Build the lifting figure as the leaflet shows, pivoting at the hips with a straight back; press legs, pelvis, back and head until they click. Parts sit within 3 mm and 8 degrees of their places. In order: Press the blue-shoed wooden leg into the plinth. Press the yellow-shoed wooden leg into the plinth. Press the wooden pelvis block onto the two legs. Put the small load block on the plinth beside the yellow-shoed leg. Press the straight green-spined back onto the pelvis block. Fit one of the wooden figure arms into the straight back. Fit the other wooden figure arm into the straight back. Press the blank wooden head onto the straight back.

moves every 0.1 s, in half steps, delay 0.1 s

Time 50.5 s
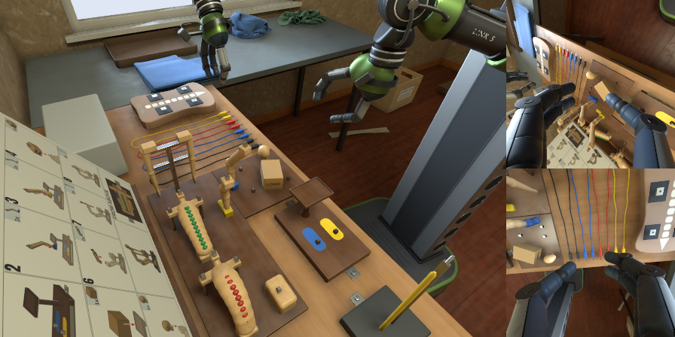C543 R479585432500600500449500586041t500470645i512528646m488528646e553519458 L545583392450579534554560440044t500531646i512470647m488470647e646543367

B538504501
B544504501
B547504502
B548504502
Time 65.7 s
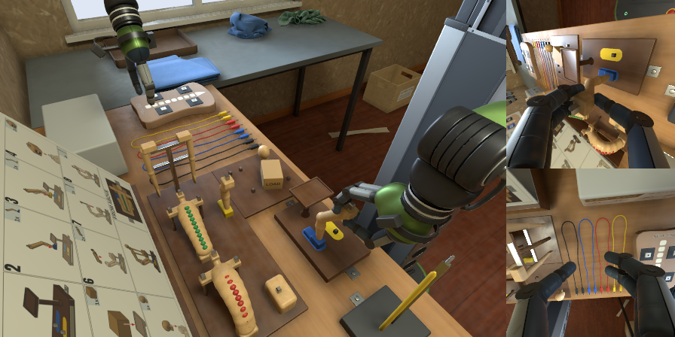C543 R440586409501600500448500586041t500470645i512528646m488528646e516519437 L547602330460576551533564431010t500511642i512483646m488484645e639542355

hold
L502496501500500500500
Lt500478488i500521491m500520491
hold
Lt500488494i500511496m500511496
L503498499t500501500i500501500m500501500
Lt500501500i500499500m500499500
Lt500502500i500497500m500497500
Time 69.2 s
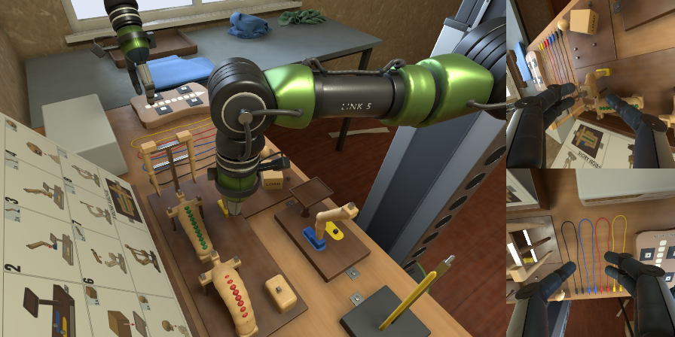C543 R440586409501600500448500586041t500470645i512528646m488528646e516520437 L493596345485580558513560421044t500531645i512470646m488470646e585536339

L498522516
L496528520
L497528518499498502500t500496500i500504500m500504500
L499522517i500503500m500503500
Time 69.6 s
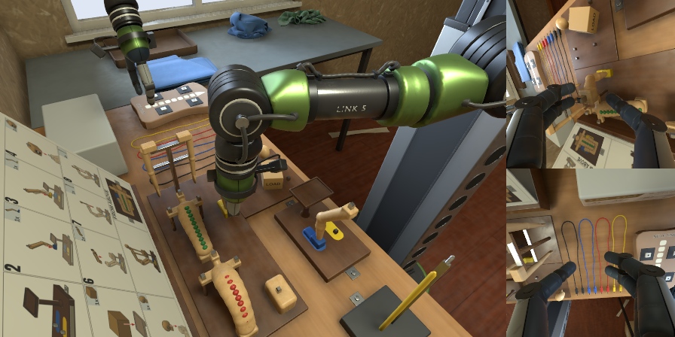C543 R440586409501600500448500586041t500470645i512528646m488528646e516520437 L492600348484580558513560421043t500530645i512471646m488470646e584536340

L501518513t500488497i500509498m500509498
L501510509500500500500t500496500i500505500m500505500
Lt500494501i500507501m500508501
L501502503t500501501i500500501m500500501
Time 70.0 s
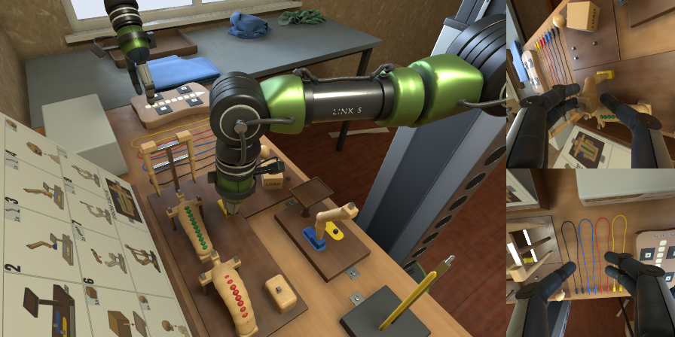C543 R440586409501600500448500586041t500470645i512528646m488528646e516520437 L492603350484580558513560421028t500522645i512477646m488477646e584536341

Lt500491497i500507498m500507498
Lt500494500i500506500m500506500
L502500501t500496500i500503500m500503500
Lt500492497i500507498m500507498
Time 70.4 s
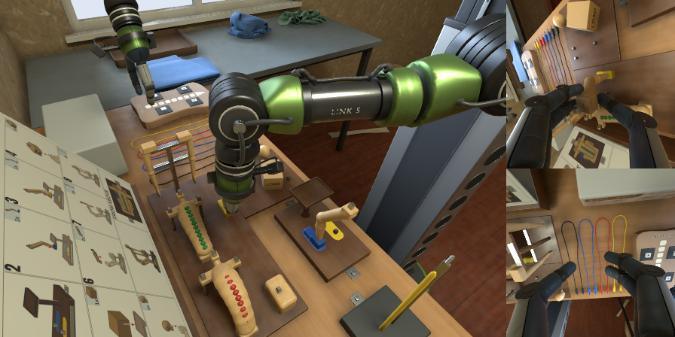C543 R440586409501600500448500586041t500470645i512528646m488528646e516520437 L491603350484580558513560421017t500517645i512482646m488483646e584536341

L503496499t500482491i500515494m500514494
L503492499t500487494i500512495m500510496
L503488499
L504482500t500488494i500513495m500510496
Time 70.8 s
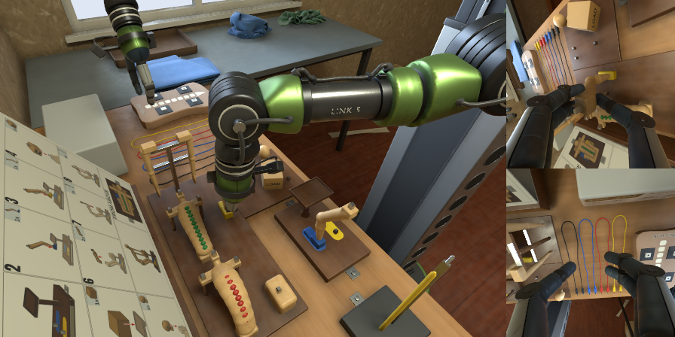C543 R440586409501600500448500586041t500470645i512528646m488528646e516520437 L491603350484580558513560421012t500514643i512483645m488485645e584536341

L504478500t500485493i500516494m500513495
L503474499t500484493
L503476499i500517493m500514495
L503482499t500483493
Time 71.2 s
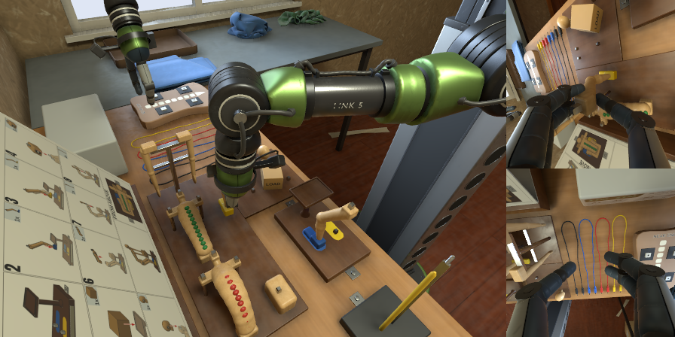C543 R440586409501600500448500586041t500470645i512528646m488528646e516520437 L492599350484580558513560421012t500513642i512484645m488486645e584536341

Li500518493
Lt500482492m500514494
Lt500482491i500519492m500515494
Lt500481491
Li500520492m500516494
L504490500t500480490i500520491m500516493
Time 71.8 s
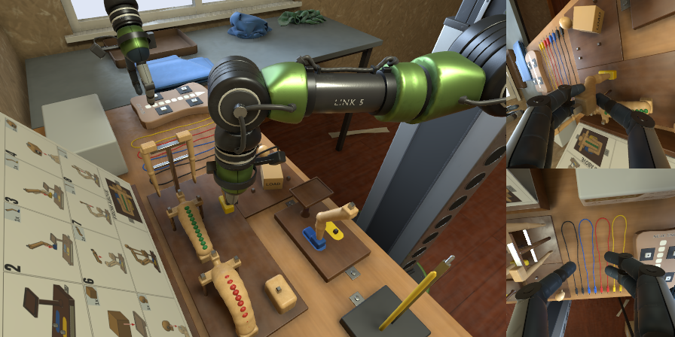C543 R440586409501600500448500586041t500470645i512528646m488528646e516520437 L492598350484580558513560421011t500513643i512484645m488486645e585536341

L513476499502500501500i500521491m500517493
L527462498504500502500t500479489
L543452496506500502500
L564444496509500504500t500478488i500522490m500518492
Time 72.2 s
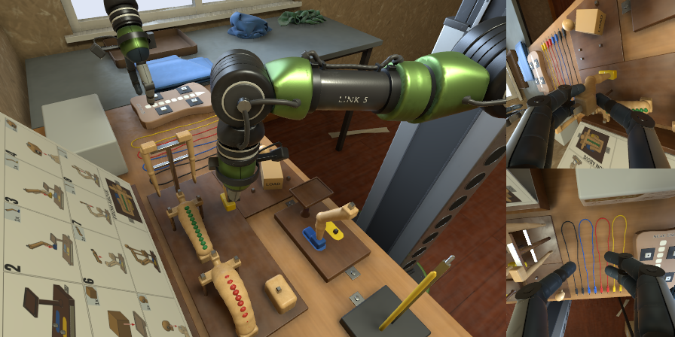C543 R440586409501600500448500586041t500470645i512528646m488528646e516520437 L494593350484579559513561422011t500513643i512484645m488486645e589538341

L585436494511502505500
L604432493514502504500
L619432491512502503500
L631438492512502503500
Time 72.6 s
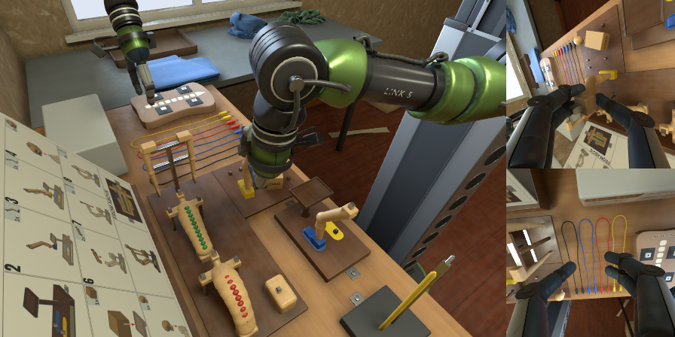C543 R440586409501600500448500586041t500470645i512528646m488528646e516520437 L509582349482575564511566426011t500513642i512484645m488486645e604542342

L638448490512502503500
L643462490512502503500
L645480489513502501500
L645504484509502495500
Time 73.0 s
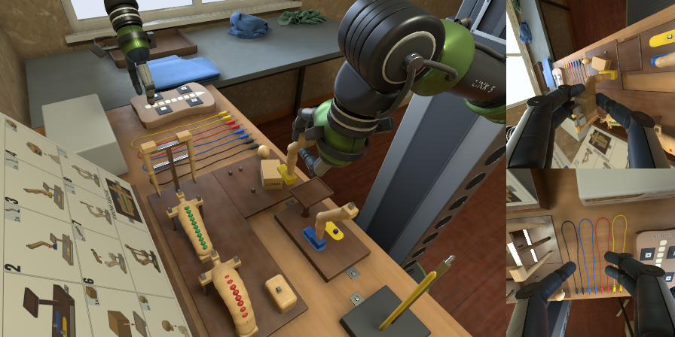C543 R440586409501600500448500586041t500470645i512528646m488528646e516519437 L532574347480570568509571430011t500513642i512484645m488486645e625544346

L639530478503500488500
L613556469496496483500
L574578457489490485500
L533588451487486490500
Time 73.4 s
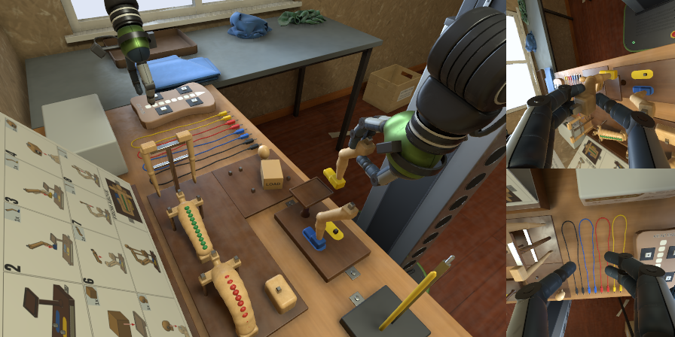C543 R440586409501600500448500586041t500470645i512528646m488528646e516519437 L555580343484571569514571431011t500513642i512484645m488486645e639542354

L500580452486486498500
L485566463488488504500
L482552475491490507500
L488536486493494506500
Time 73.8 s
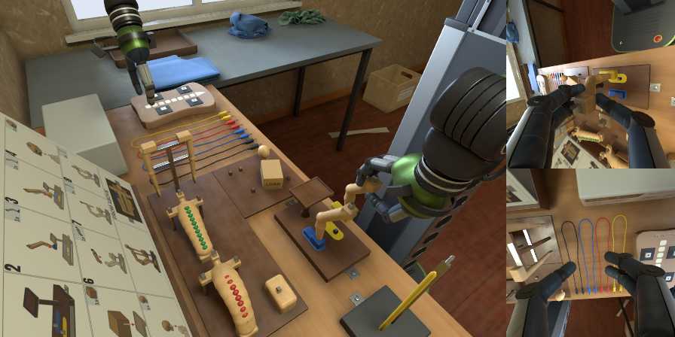C543 R440586409501600500448500586041t500470645i512528646m488528646e516519437 L555593335480575562521566427011t500513642i512484645m488486645e639542354

L496520494t500479489i500523489
hold
hold
hold
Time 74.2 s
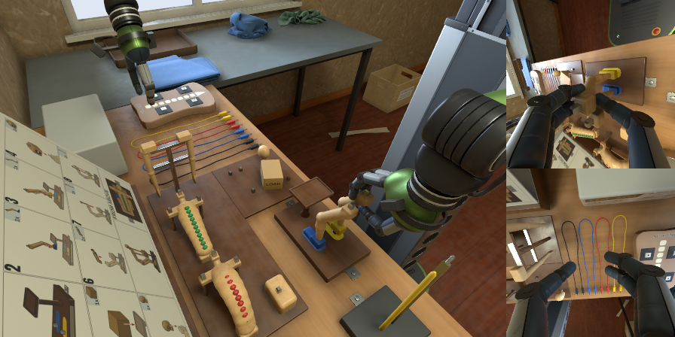C543 R440586409501600500448500586041t500470645i512528646m488528646e516519437 L553597334477576560521564426011t500513642i512484645m488486645e639542354

hold
hold
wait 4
L502500501504498502500
L501502503
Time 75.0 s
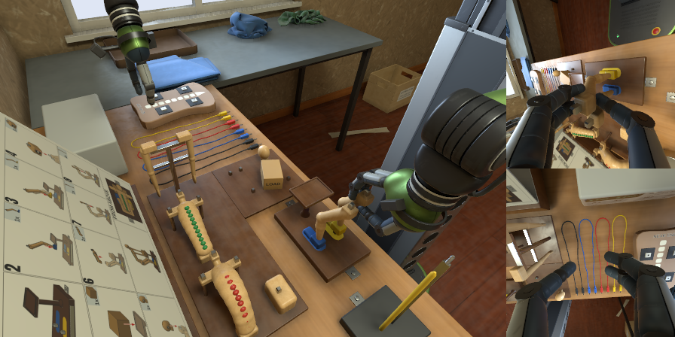C543 R440586409501600500448500586041t500470645i512528646m488528646e516519437 L553597334477576560521564426011t500513642i512484645m488486645e639542354

L502504501
L504504502
L504504502
L502506501
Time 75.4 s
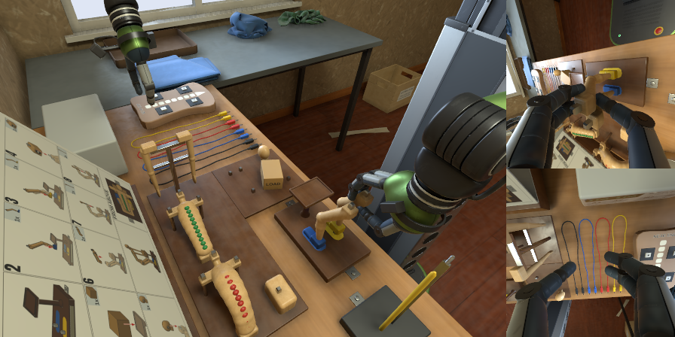C543 R440586409501600500448500586041t500470645i512528646m488528646e516519437 L553598334476575561521566428011t500513642i512484645m488486645e639542355

L502508501
L503510499
L503510499
L502510501
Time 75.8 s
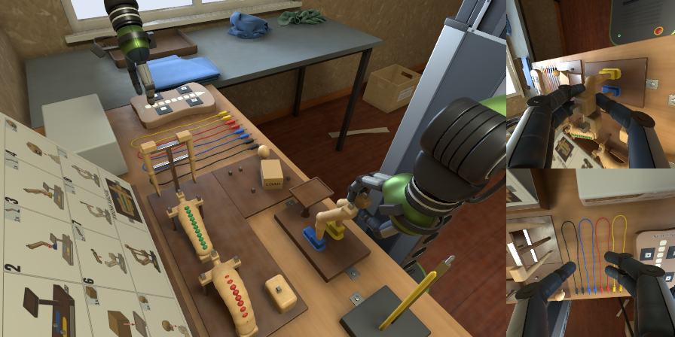C543 R440586409501600500448500586041t500470645i512528646m488528646e516519437 L553599334476575561521566428011t500513642i512484645m488486645e639542355

L502510501
L502510501
L503508499
L503506499
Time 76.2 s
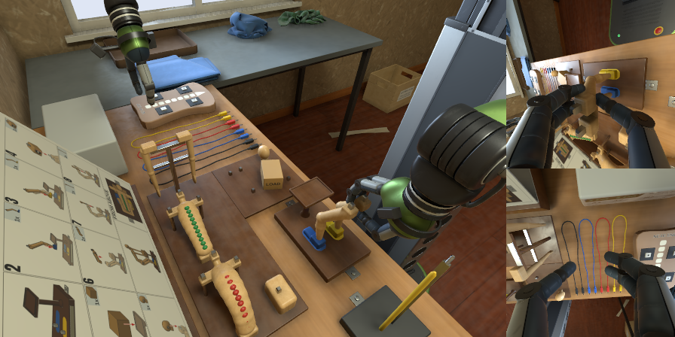C543 R440586409501600500448500586041t500470645i512528646m488528646e516519437 L553601334476575561521566428011t500513642i512484645m488486645e639542355

L502506501t500480490m500517492
L502508501
L502510501
hold
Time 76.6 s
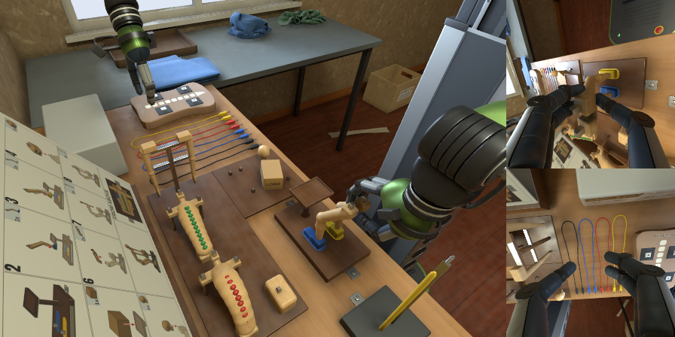C543 R440586409501600500448500586041t500470645i512528646m488528646e516519437 L553602334476575561521566428010t500513642i512484645m488486645e639542355

L503512503
L503514503
L503514503500500500500
L502498501t500482491i500525488m500519492
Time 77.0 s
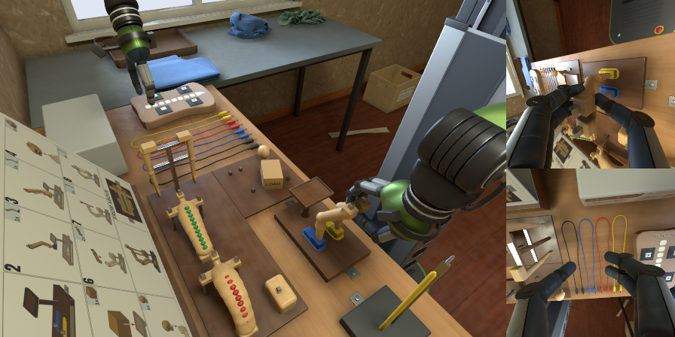C543 R440586409501600500448500586041t500470645i512528646m488528646e516519437 L553602334476575562521566428010t500511642i512483645m488485645e639542355

L502498501t500480490i500522492
hold
hold
hold
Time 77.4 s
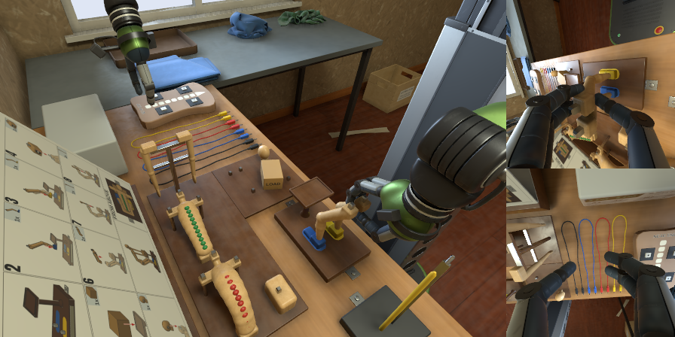C543 R440586409501600500448500586041t500470645i512528646m488528646e516519437 L553602334476575562521566428010t500512642i512483646m488485645e639542355

hold
L501496503
L502494501
L502494501
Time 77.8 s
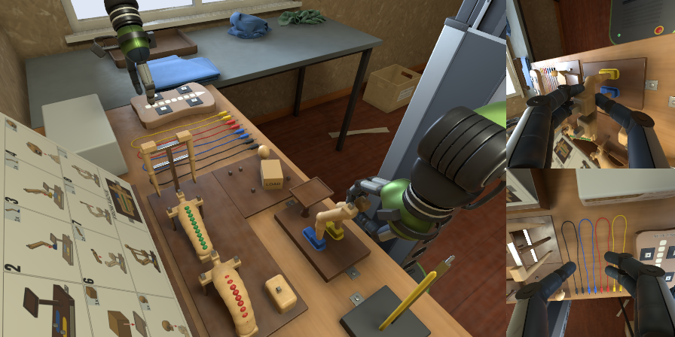C543 R440586409501600500448500586041t500470645i512528646m488528646e516519437 L553602334476575561521566428011t500512642i512484646m488486645e639542355

Lt500478488i500521491m500518492
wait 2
L502498501t500488495i500511496m500509497
Lt500499500i500501500m500501500
Lt500501500i500499500m500499500
L503496497t500502500i500497500m500497500
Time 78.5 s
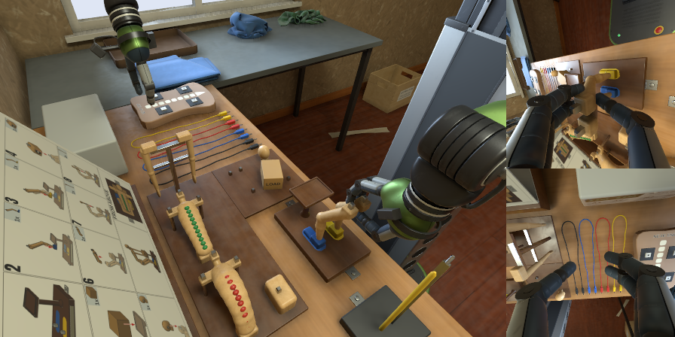C543 R440586409501600500448500586041t500470645i512528646m488528646e516519437 L553601334476575561521566428014t500514643i512482646m488485646e639542355

L507484488t500503500i500497500m500496500
L509472478498500499500t500509501i500492500m500491500
L501464477489496491500t500515501i500489499m500487500
L483468478479494483500t500507501i500496499m500493500
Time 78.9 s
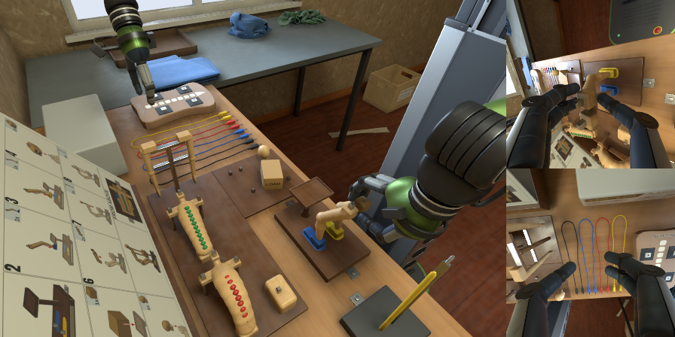C543 R440586409501600500448500586041t500470645i512528646m488528646e516519437 L554598332477577560522564426033t500523644i512472647m488475646e638542355

L446490473467488471500t500511501i500491499m500489500
L408518466459484468500t500506501i500496500m500494500
L388546456453482468500t500514501i500489500m500488500
L387562444451484473500t500505500i500498500m500497500
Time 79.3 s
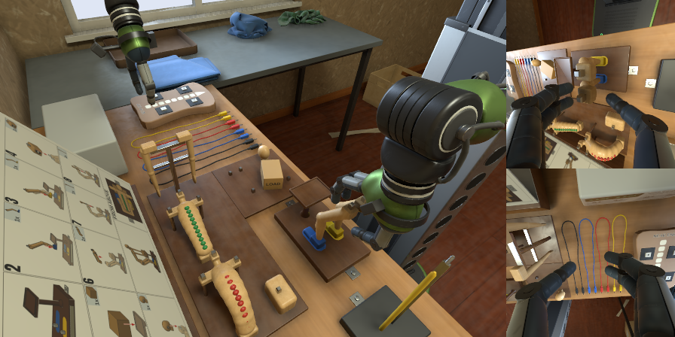C543 R440586409501600500448500586041t500470645i512528646m488528646e516519437 L544599327486589543536545418049t500532645i512467646m488467646e630543348

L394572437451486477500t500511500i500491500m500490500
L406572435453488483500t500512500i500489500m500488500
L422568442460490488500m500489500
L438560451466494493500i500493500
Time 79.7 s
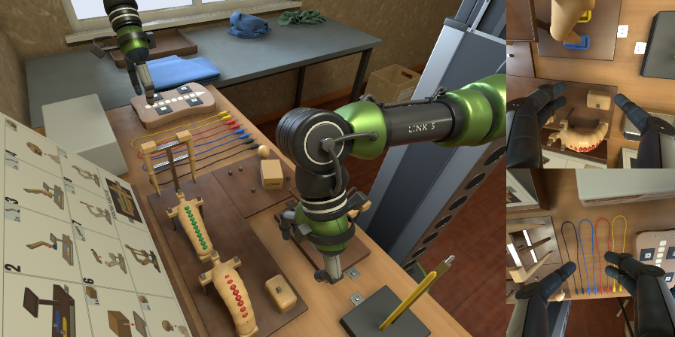C543 R440586409501600500448500586041t500470645i512528646m488528646e516520437 L524613314498599512549512413076t500547645i512454646m488454646e600541340

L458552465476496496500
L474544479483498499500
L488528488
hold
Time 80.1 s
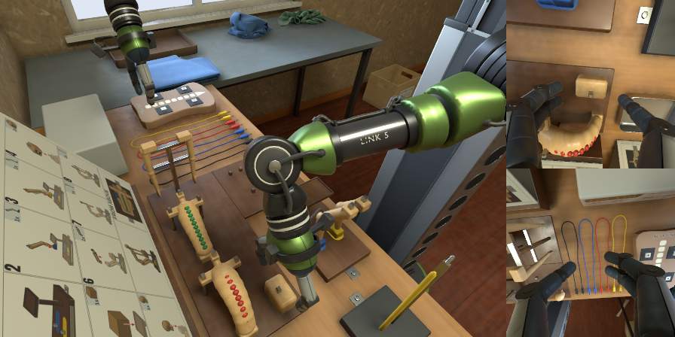C543 R440586409501600500448500586041t500470645i512528646m488528646e516520437 L518621309500600500550500414081t500549645i512452646m488452646e590538339

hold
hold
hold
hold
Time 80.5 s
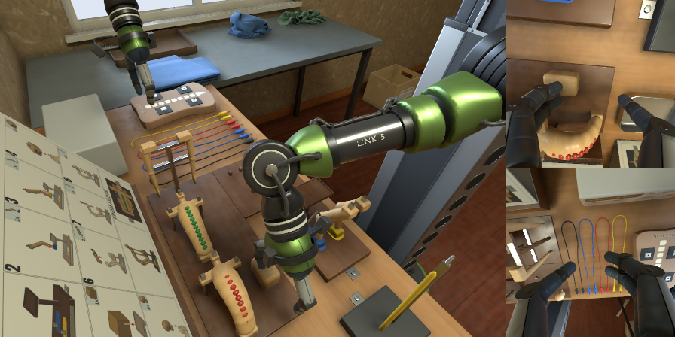C543 R440586409501600500448500586041t500470645i512528646m488528646e516520437 L518622308500600500550500414081t500549645i512452646m488452646e590538339

hold
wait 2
L502486501502498501500
L500474504
L488476523
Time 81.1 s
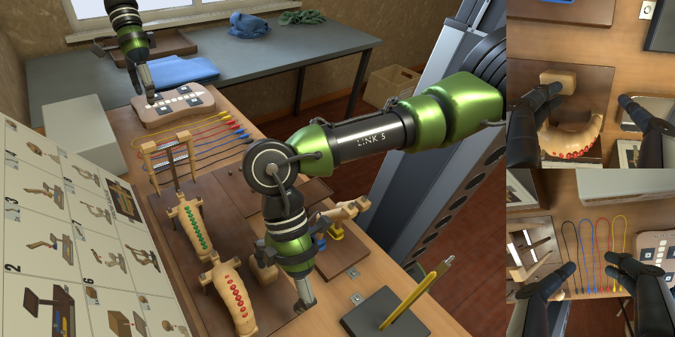C543 R440586409501600500448500586041t500470645i512528646m488528646e516520437 L517620309499600501551501414081t500549645i512452646m488452646e591538339

L475488544
L467500560499502497500
L467506564
L475516550498502499500
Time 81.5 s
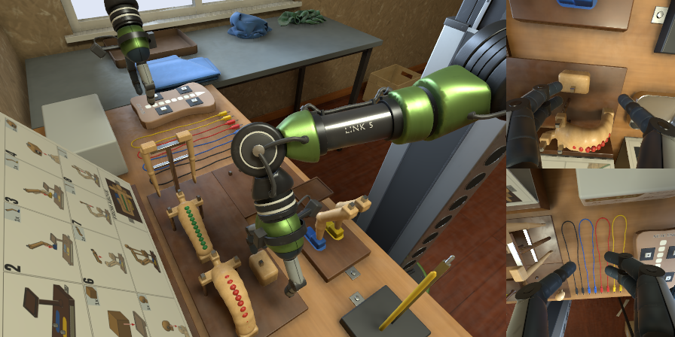C543 R440586409501600500448500586041t500470645i512528646m488528646e516520437 L512619317500600500551500414081t500549645i512452646m488452646e586537341

L486524533
L496520516
hold
hold
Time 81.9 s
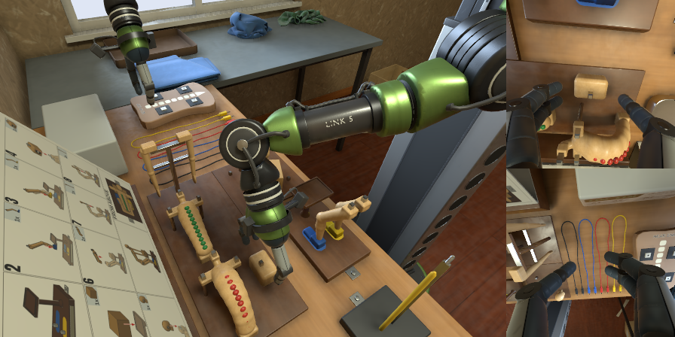C543 R440586409501600500448500586041t500470645i512528646m488528646e516520437 L510622322500600500550499414081t500549645i512452646m488452646e582535343

hold
hold
hold
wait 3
L503510499
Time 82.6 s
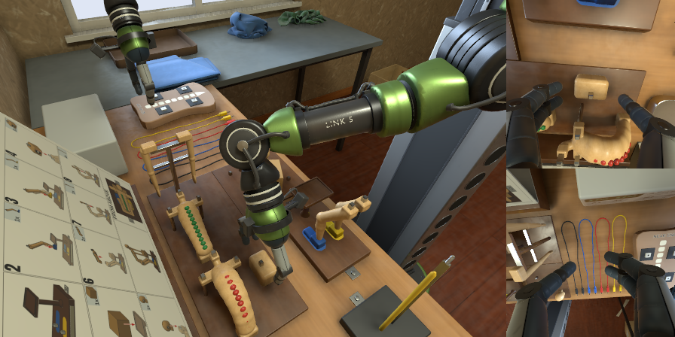C543 R440586409501600500448500586041t500470645i512528646m488528646e516520437 L510622322500600500550500414081t500549645i512452646m488452646e582535343

L502522501
L500532500
L500532500t500496500i500504500m500504500
L503528499t500492500i500506500m500506500
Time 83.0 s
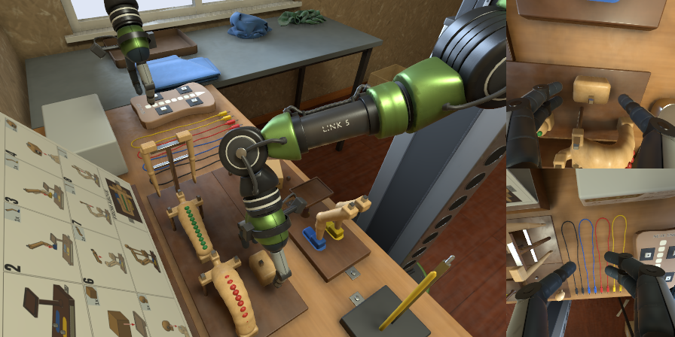C543 R440586409501600500448500586041t500470645i512528646m488528646e516520437 L510627322500600500550500413080t500549645i512452646m488452646e579534342

L504520500t500497500i500503500m500503500
L504514500t500495500i500505500m500505500
Lt500495500i500509500m500509500
L503502499i500510500m500510500
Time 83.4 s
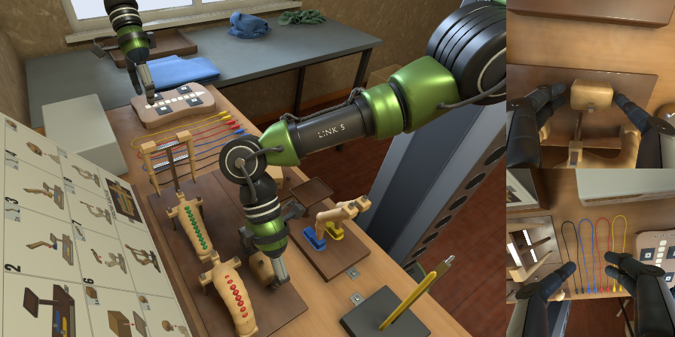C543 R440586409501600500448500586041t500470645i512528646m488528646e516520437 L510630322500600500550500414066t500542645i512459646m488459646e577533342

L503502499t500492500i500508500m500508500
Lt500498500i500501500m500501500
Lt500490498i500506499m500506499
Lt500479495i500515497m500516497
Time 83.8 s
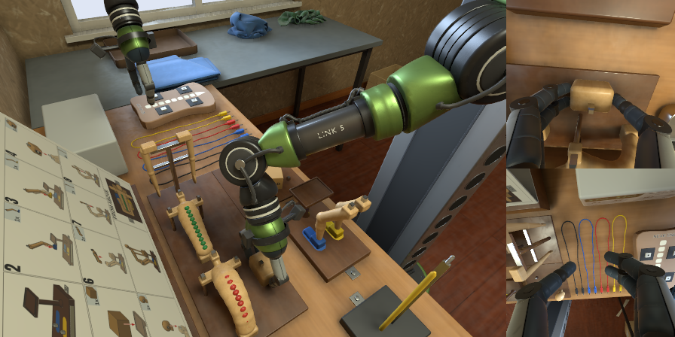C543 R440586409501600500448500586041t500470645i512528646m488528646e516520437 L510631322500600500550500414055t500537645i512465646m488465646e577532342

L502496501t500469490i500524494m500524494
L502492501i500524494m500524494
L502488501t500470490i500527493m500527493
L503482499
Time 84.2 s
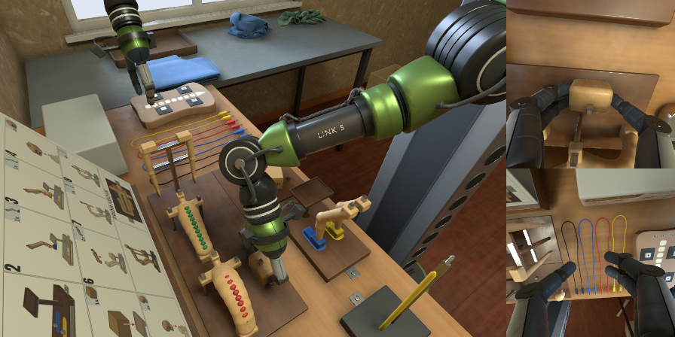C543 R440586409501600500448500586041t500470645i512528646m488528646e516520437 L510630322500600500550500414052t500534644i512466646m488465646e577533342

L503476499
L504474500
L504476500
hold
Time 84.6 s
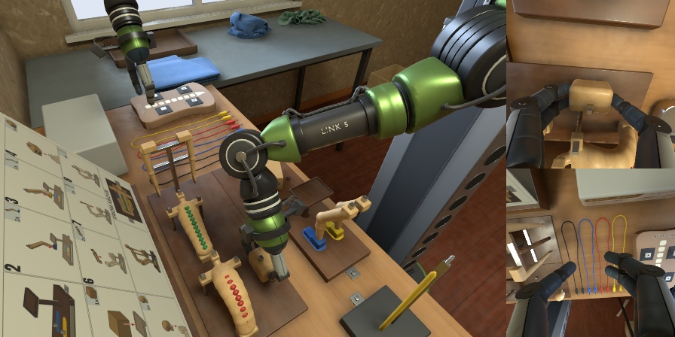C543 R440586409501600500448500586041t500470645i512528646m488528646e516520437 L510626322500600500550500413052t500534644i512466646m488466646e580534342

hold
L503496499
hold
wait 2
L507482503502506501500
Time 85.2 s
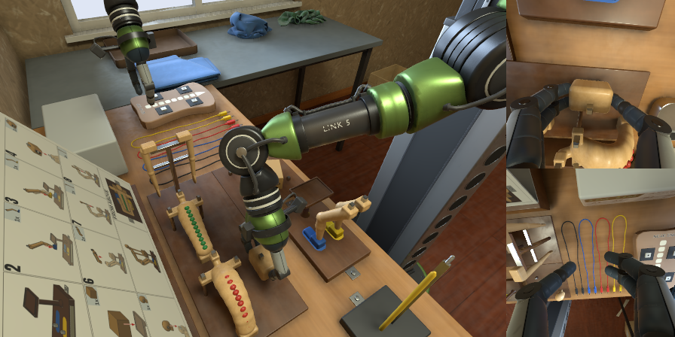C543 R440586409501600500448500586041t500470645i512528646m488528646e516520437 L510625322500600500550500414052t500534644i512466646m488466646e581534342

L513464505502514501500
L523448507502528501500
L532438511504542502500
L544430514504556500500
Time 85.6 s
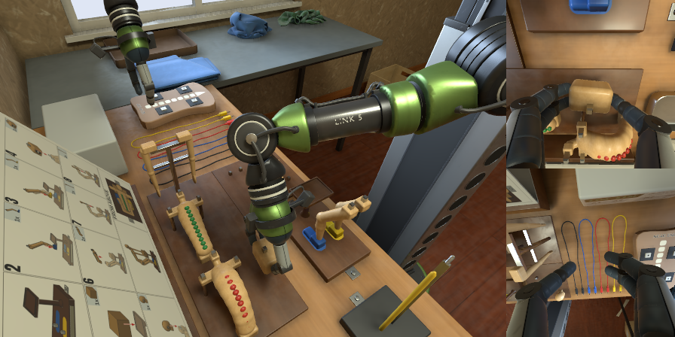C543 R440586409501600500448500586041t500470645i512528646m488528646e516520437 L513618323500600501537501407052t500534644i512466646m488466646e590538343

L553422518504566500500
L559416520504572502500
L563414522504574502500
L564414522502574501500
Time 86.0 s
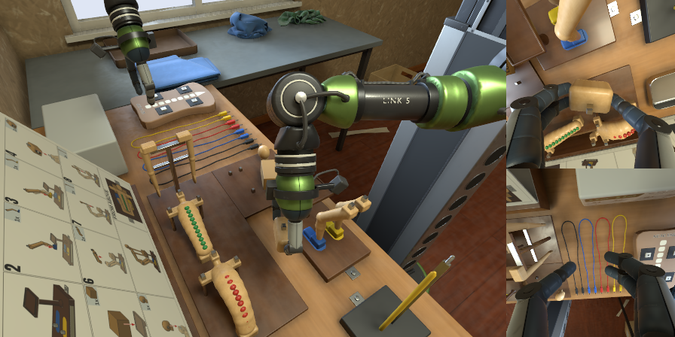C543 R440586409501600500448500586041t500470645i512528646m488528646e516519437 L522604327500600504497504400052t500534644i512466646m488466646e609543345

L564414522502574501500
L563416520499576502500
L562420517499576502500
L564430513499576502500
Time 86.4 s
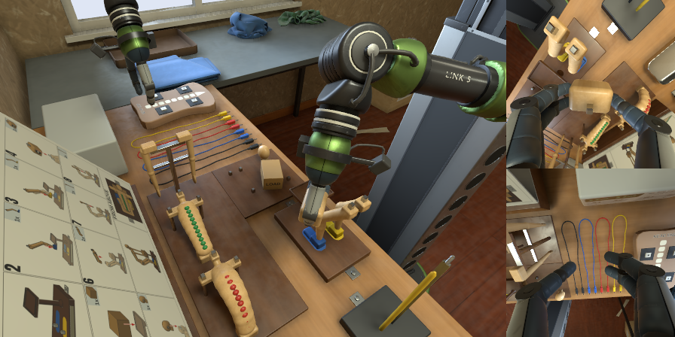C543 R440586409501600500448500586041t500470645i512528646m488528646e516519437 L533589330501600504453504412052t500534644i512466646m488466646e627544345

L568444509499572502500
L571468506499566502500
L571490501499558502500
L558510500499544502500
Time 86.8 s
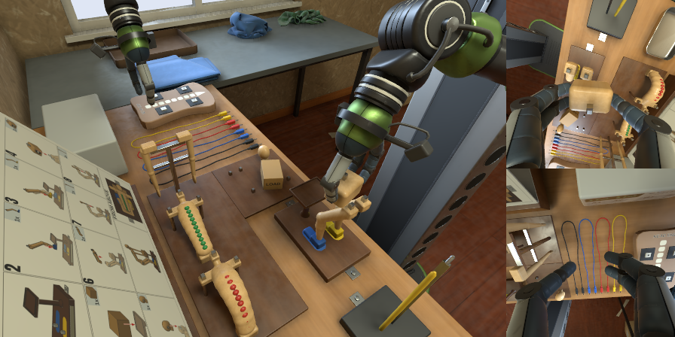C543 R440586409501600500448500586041t500470645i512528646m488528646e516519437 L545582332502600502422503438052t500534644i512466646m488466646e643541346

L543522501499528502500
L525520502500514500500
L513512501500506500500
hold
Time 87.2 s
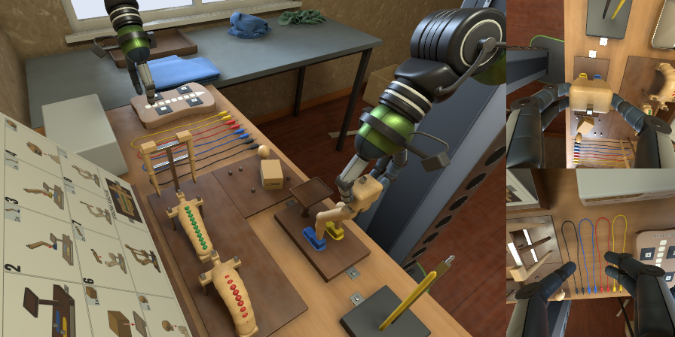C543 R440586409501600500448500586041t500470645i512528646m488528646e516519437 L550585332502600502414502449052t500534644i512466646m488466646e650539348

L503500499
hold
hold
hold
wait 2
